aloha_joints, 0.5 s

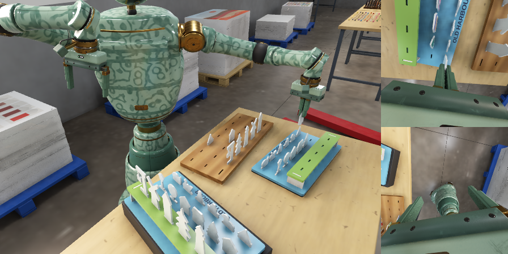R joints 124 24 -96 101 -112 122 -130, 438 -104 312, 2 -16 -99, -28 -95 15, 110. L joints -14 71 37 83 116 -125 -20, 322 656 127, 0 -1 -100, -72 -70 1, 3. Torso joints 319. Base. Camera 1220 200 627, -86 1 -52, 3 100 -3
[-0.252, 1.247, 0.637, 1.450, 2.016, -2.189, -0.341, 0.03, 2.162, 0.426, -1.683, 1.771, -1.950, 2.134, -2.277, 1.00, 0.319, 0.000, 0.000, 0.000]

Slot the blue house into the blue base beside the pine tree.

[-0.258, 1.245, 0.646, 1.459, 2.019, -2.195, -0.332, 0.00, 2.162, 0.432, -1.682, 1.776, -1.950, 2.134, -2.276, 1.00, 0.319, 0.025, 0.046, 0.000]
